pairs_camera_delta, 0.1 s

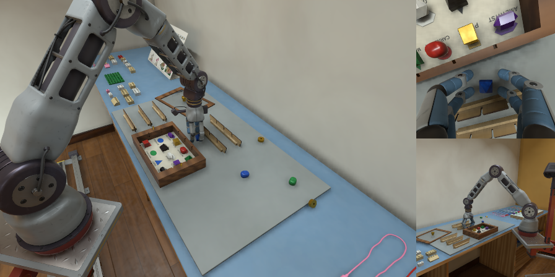R -56 -17 975, -2 78 62, -24 -61 75, 43, tips 18 -29 147, 18 30 147, -18 30 147, -18 -30 147. Base. Camera 1402, 0 -77 -63

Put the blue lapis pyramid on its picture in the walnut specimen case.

position x=+0 y=+10 z=+8 rotation rx=-0.1 ry=-0.7 rz=+0.0 grip=-20 thumb thumb_x=+0 thumb_y=+11 thumb_z=+0 index index_x=+0 index_y=-12 index_z=+0 middle middle_x=+0 middle_y=-12 middle_z=+0 ring ring_x=+0 ring_y=+12 ring_z=+0 | base forward=+0 left=+0 turn_left=+0.0
